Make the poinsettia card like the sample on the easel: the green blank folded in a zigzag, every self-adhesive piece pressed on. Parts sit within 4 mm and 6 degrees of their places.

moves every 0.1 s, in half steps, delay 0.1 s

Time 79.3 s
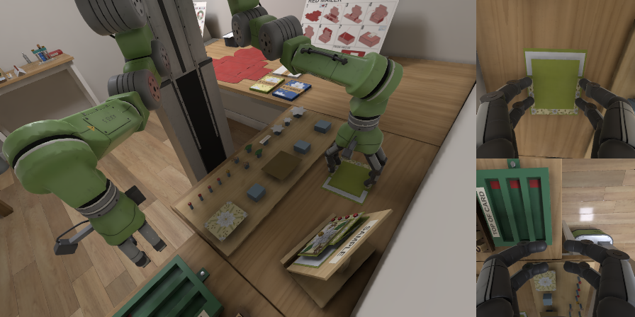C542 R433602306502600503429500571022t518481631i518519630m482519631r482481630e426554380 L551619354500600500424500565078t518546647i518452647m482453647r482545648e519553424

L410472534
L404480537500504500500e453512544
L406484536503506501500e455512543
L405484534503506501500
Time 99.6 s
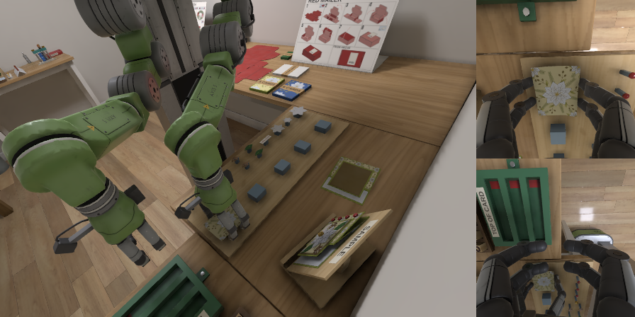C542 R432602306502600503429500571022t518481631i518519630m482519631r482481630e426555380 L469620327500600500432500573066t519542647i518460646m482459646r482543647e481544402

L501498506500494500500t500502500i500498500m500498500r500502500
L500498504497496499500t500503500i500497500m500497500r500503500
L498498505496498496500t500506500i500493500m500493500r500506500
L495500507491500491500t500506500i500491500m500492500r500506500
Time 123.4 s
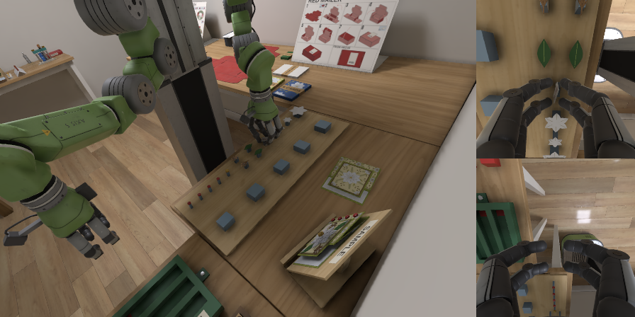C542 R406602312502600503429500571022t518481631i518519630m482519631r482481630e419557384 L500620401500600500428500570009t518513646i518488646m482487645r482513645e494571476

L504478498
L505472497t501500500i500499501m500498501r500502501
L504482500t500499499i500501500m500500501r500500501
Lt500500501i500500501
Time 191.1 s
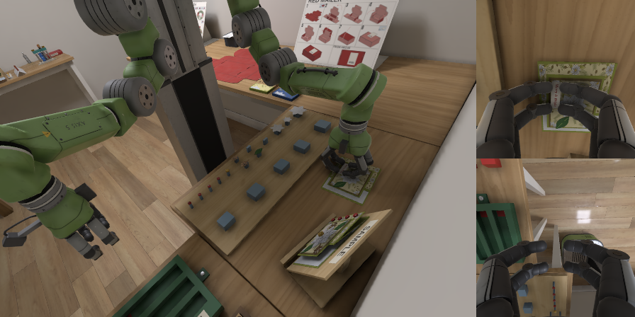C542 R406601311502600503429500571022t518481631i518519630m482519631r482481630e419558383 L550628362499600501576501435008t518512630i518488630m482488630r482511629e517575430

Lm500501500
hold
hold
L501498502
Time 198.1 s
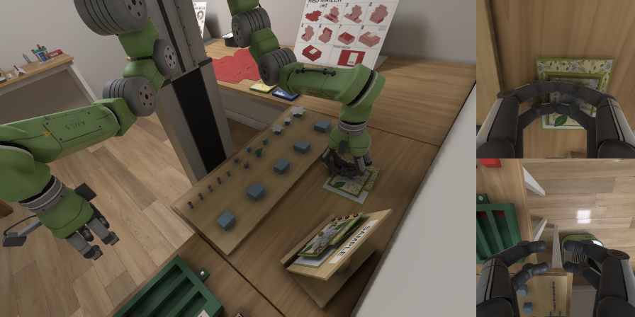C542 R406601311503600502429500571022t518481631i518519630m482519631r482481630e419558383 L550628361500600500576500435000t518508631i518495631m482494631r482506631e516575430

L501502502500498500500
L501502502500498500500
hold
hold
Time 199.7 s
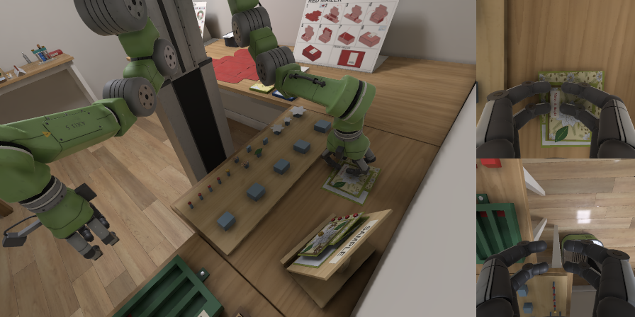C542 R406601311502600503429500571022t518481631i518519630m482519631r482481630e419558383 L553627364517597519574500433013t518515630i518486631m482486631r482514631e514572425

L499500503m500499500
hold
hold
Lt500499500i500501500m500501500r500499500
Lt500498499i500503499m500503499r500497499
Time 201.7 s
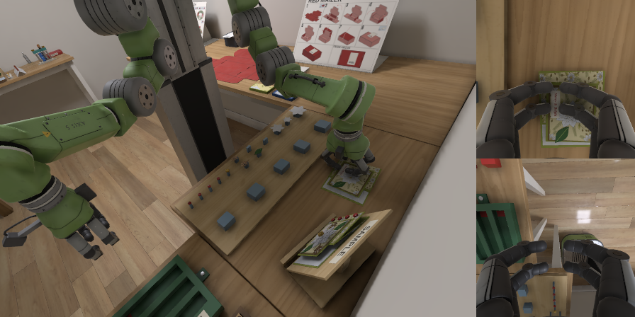C542 R406601311502600503429500571022t518481631i518519630m482519631r482481630e419558383 L553627364517597519574500433008t518512630i518488630m482486631r482513630e514572424

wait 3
Lt500499500i500501500m500503499
Lr500498500
hold
hold
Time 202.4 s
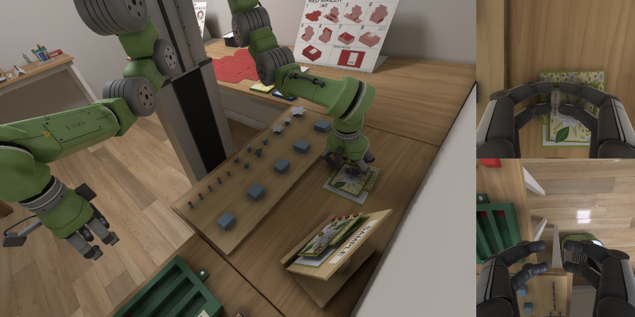C542 R406601311502600503429500571022t518481631i518519630m482519631r482481630e419558383 L553627364517597519574500433006t518512630i518489630m482487631r482512630e514572424

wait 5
L501498502
L501498502500498500500
L502498504500494500500
L500498504500494500500
L499500503500496500500
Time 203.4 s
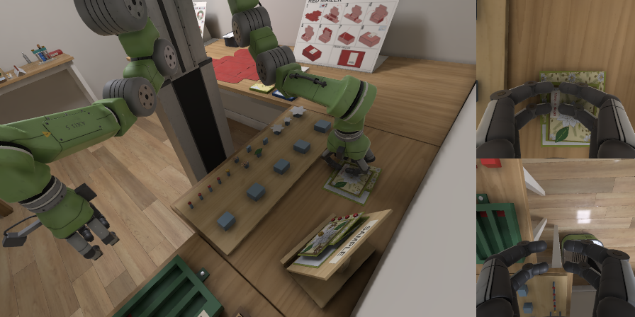C542 R406602311502600503429500571022t518481631i518519630m482519631r482481630e419558383 L553627365517597520576500435006t518512630i518489630m482487631r482512630e514571424

L499500503
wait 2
L499498503
L499496503
L502496504500498500500
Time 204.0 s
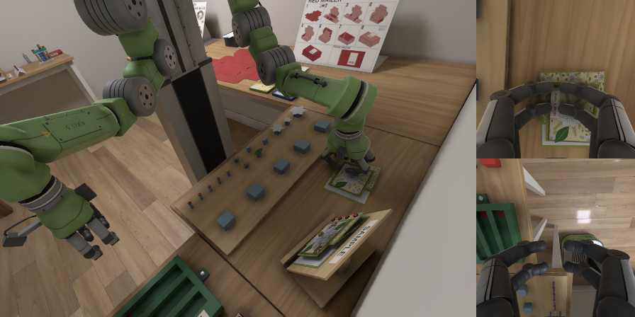C542 R406602311502600503429500571022t518481631i518519630m482519631r482481630e419558383 L553627365517597520577500436006t518512630i518489630m482487631r482512630e514571424

L504498503500496500500
hold
hold
Lt500501500i500499500m500501499r500499499
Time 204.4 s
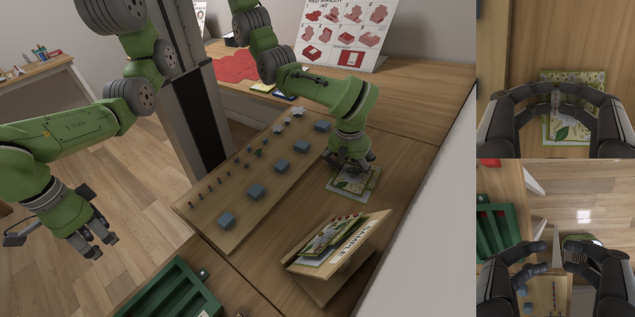C542 R406601311502600503429500571022t518481631i518519630m482519631r482481630e419558383 L553626365516597520578500437006t518512630i518489630m482487631r482512630e515571424

Lt500502501i500497501m500499500r500502500
Lt500503501i500496501m500498500r500503501
Lr500503501
hold
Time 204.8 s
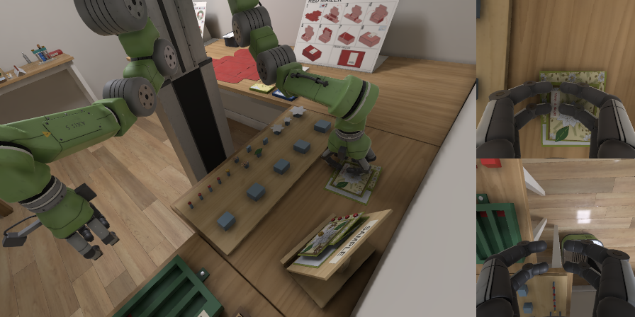C542 R406601311502600503429500571022t518481631i518519630m482519631r482481630e419558383 L553626365516597520578500437010t518513631i518487630m482487631r482513630e515571424

Lt500501500r500501500
hold
hold
L497498499494500505500
L496496496488502511500
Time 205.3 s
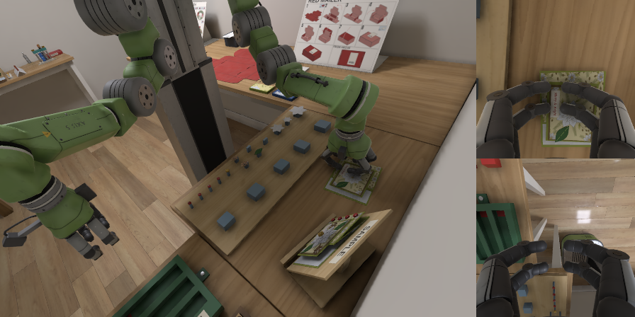C542 R406602311502600503429500571022t518481631i518519630m482519631r482481630e419558383 L553626364516597520578500437013t518515631i518485631m482485631r482515631e515571424

L493496495482502514500
L493496495479502515500
L493498495480502517500
L493498495483502515500
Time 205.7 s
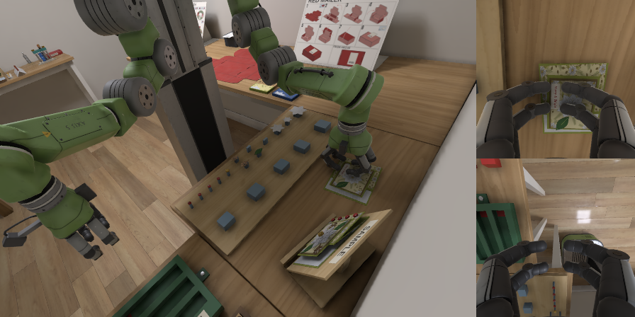C542 R406601311502600503429500571022t518481631i518519630m482519631r482481630e419558383 L551626362506600506577499436013t518515631i518485631m482485631r482515631e516573428

L496498497489502510500
hold
hold
L499500503t500497500i500503500m500503500r500497500
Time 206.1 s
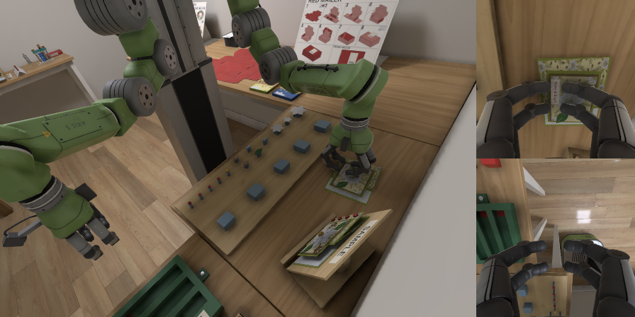C542 R406602311502600503429500571022t518481631i518519630m482519631r482481630e419558383 L551626361500600500576500435013t518515631i518485631m482485631r482515631e517574430

Lt500495500i500505500m500505500r500495500
Lt500495500m500505500r500495500
Lt500496500i500505500m500505500r500495500
Lt500496500i500505500m500505500r500495500
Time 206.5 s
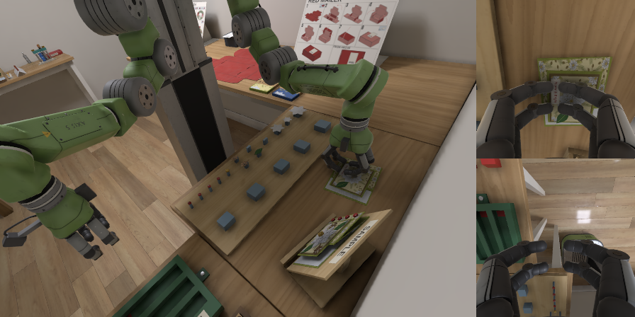C542 R406601311502600503429500571022t518481631i518519630m482519631r482481630e419558383 L550626361500600500576500435004t518510631i518490631m482489631r482511631e517574430

Li500505500m500505500r500495500
Lt500496500i500505500m500505500r500495500
Lt500500499i500501499m500502499r500498499
L499500503t500498499i500503498m500504498r500496498
L499506503i500504498
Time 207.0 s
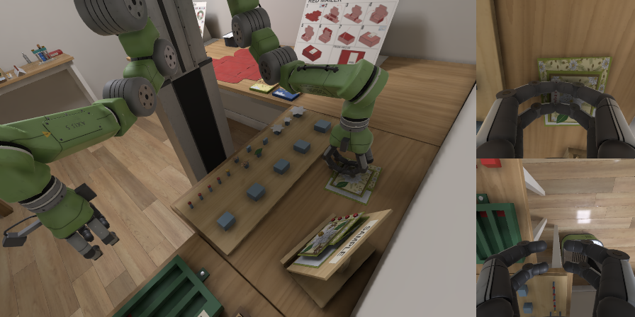C542 R406602311502600503429500571022t518481631i518519630m482519631r482481630e419558383 L551626361500600500576500435000t518507631i518494631m482493632r482507632e517574430

L501512502
L499512503t500498499
L500512504
L498514505
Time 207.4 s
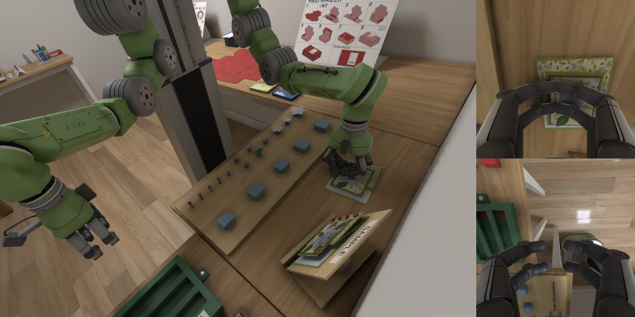C542 R406601311502600503429500571022t518481631i518519630m482519631r482481630e419558383 L551628361500600500576500435000t518507631i518494631m482494631r482506631e517574430

L496518506
L496518506
hold
hold
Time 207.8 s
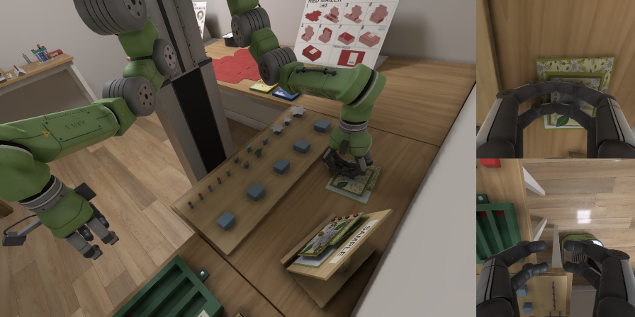C542 R406601311503600502429500571022t518481631i518519630m482519631r482481630e419558383 L550628361500600499576499435000t518507630i518495630m482494630r482506630e517574430

L498512505
L498506505
L500500504
L500492504
L500478504t500502500i500499499m500500499r500501499
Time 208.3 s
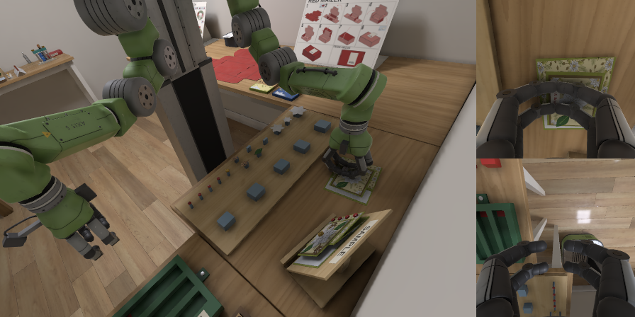C542 R406602311502600503429500570022t518481631i518519630m482519631r482481630e419558383 L550628361500600500576500435000t518507630i518495631m482494631r482506630e517574430

L497462504t500508501i500492500m500493500r500507500
L479450511t500511500i500487500m500488500r500512500
L456448520t500510500m500488500r500511500
L431462528500502500500i500492500m500492500
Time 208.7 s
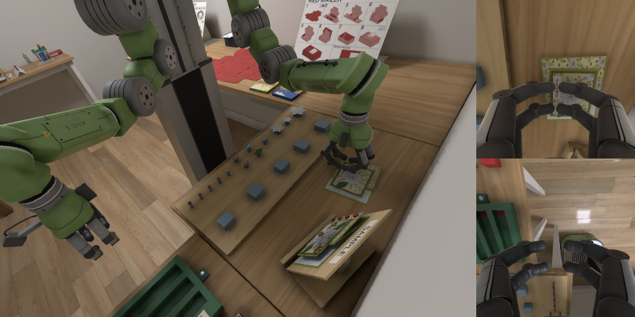C542 R406601311502600503429500571022t518481631i518519630m482519631r482481630e419558383 L549621362500600500576500435008t518514631i518489630m482489631r482511631e516573431

L413482533498504501500
L404494537499504503500
L403496538499504503500
L403496538501504502500
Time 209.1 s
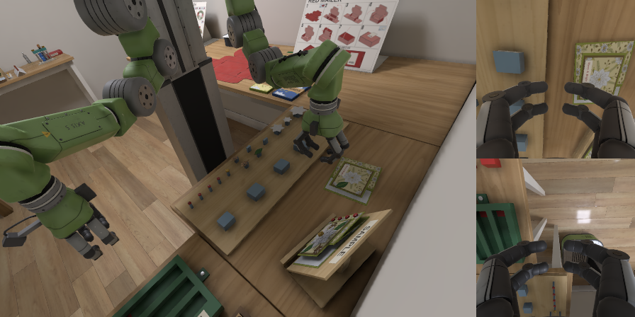C542 R406601311502600503429500571022t518481631i518519630m482519631r482481630e419558383 L532616368500600498575499434022t518519631i518481631m482481631r482519630e507575439

L403496538501504502500
L404494537500504504500
L404494537500504504500
L404496537499504503500
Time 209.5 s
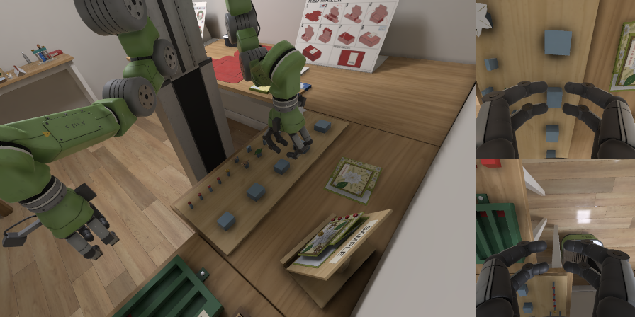C542 R406602311502600503429500571022t518481631i518519630m482519631r482481630e419558383 L511615376499600498573499432022t518519631i518481631m482481631r482519630e499576449

L411496536499504503500
Re500502500 L429496529e486488530
L452498520501502502500
L474500511
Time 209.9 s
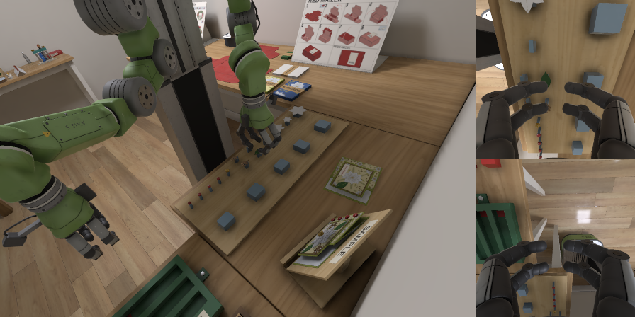C542 R406601311502600503429500570022t518481631i518519630m482519631r482481630e419558383 L493614383498600497571499430022t518519631i518481631m482481631r482519630e494576458

hold
hold
hold
L499516503
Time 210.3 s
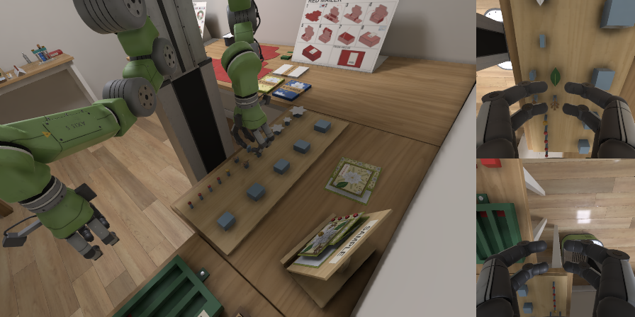C542 R406602311502600503429500570022t518481631i518519630m482519631r482481630e419558383 L490614384498600498571500430022t518519631i518481631m482481631r482519630e493575459

L499534503
L499538503
L498532501
L499520503
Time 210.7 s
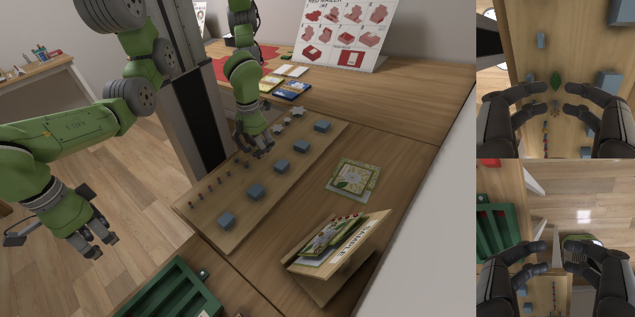C542 R406601311502600503429500571022t518481631i518519630m482519631r482481630e419558383 L490620384498600498571500430022t518519631i518481631m482481631r482519630e493578459

hold
hold
hold
Lt500493500i500505500m500505500r500495500
hold
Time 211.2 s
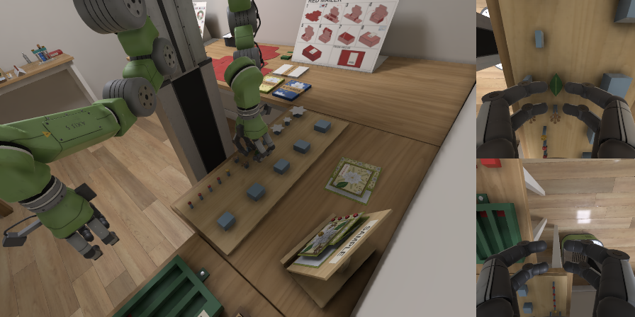C542 R406601311502600503429500571022t518481631i518519630m482519631r482481630e419558383 L490622384498600498571500430022t518519631i518481631m482481631r482519630e493579460

Li500505500m500505500
Lt500497500i500505500m500505500r500495500
L499500503t500502500i500502500m500505500r500495500
Li500499500m500505500r500495500
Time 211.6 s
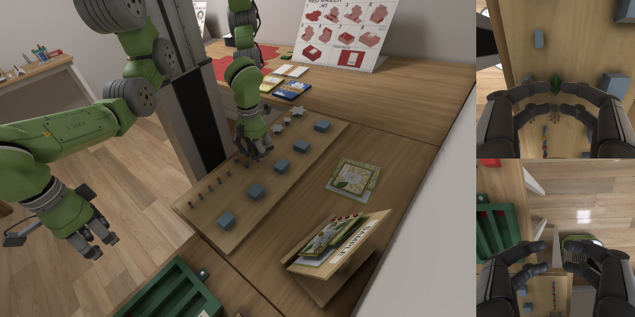C542 R406602311502600503429500571022t518481631i518519630m482519631r482481630e419558383 L490622384498600498571500429011t518513631i518486631m482486631r482514630e493579460

Lm500505500r500495500
Li500499500m500505500r500495500
Lm500505500r500495500
Lt500497499i500503499m500502499r500498499
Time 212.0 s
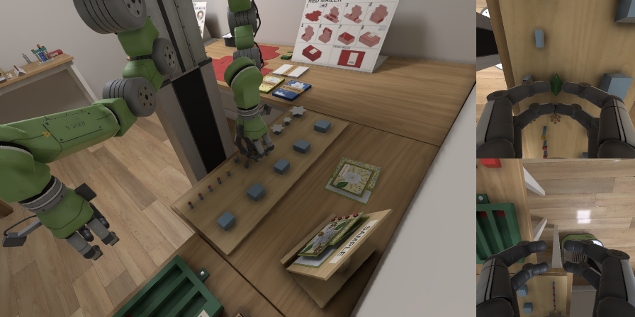C542 R406602311502600503429500571022t518481631i518519630m482519631r482481630e419558383 L490622384498600498571500430014t518516631i518485631m482492631r482508631e493579460

Lt500495498i500505498m500503497r500497498
Lt500494500i500502500m500503499r500497500
Lt500499500i500502499m500503499r500497499
Lt500498499i500503498m500505498r500496498
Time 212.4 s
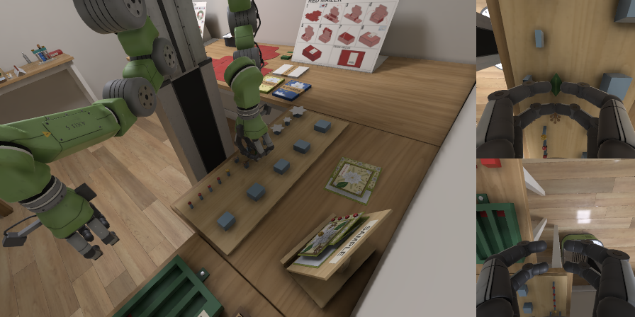C542 R406601311502600503429500571022t518481631i518519630m482519631r482481630e419558383 L490622384498600497571500430010t518513631i518486631m482493630r482506630e493579460

Li500504498
Lt500497498i500505498m500506497r500495497
hold
hold
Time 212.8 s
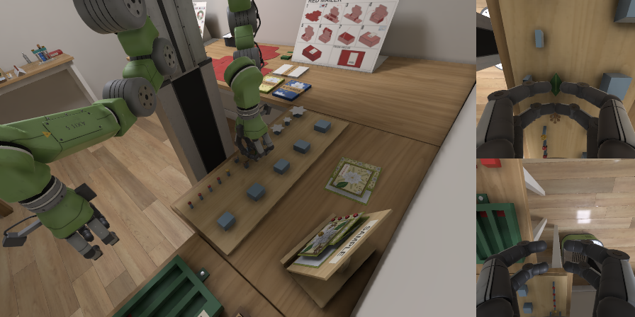C542 R406602311502600503429500571022t518481631i518519630m482519631r482481630e419558383 L490622384498600498571500430010t518513631i518486630m482494631r482506631e493579460

L501498502
L501496502
L501494502
L501490502
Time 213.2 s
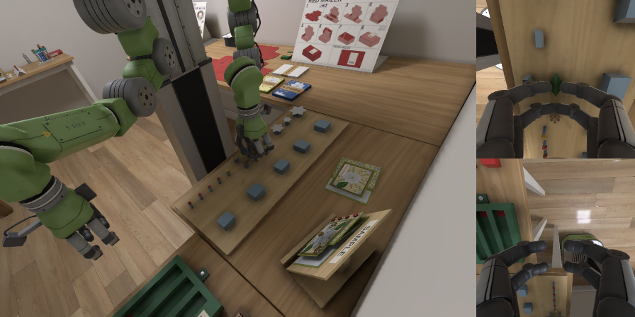C542 R406602311502600503429500571022t518481631i518519630m482519631r482481630e419558383 L490622384498600498571500430010t518513630i518487631m482494631r482506631e493579460

L505480502500496500500
L514470497500488500500
L539476489498460501500
L564490481500432500500
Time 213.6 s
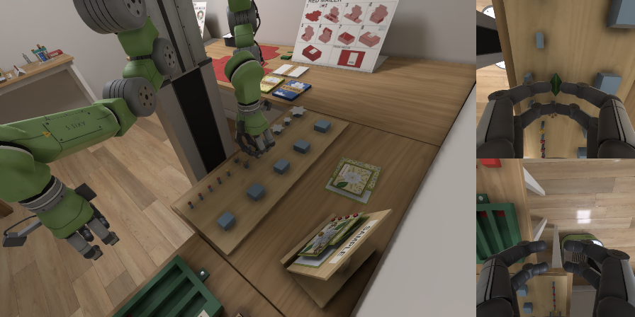C542 R406601311502600503429500571022t518481631i518519630m482519631r482481630e419558383 L491618383498600497574500432010t518513630i518487631m482494631r482506631e494577459

L579498475500418500500
L583500474500416500500
L583498474500416500500
L580498473499416498500
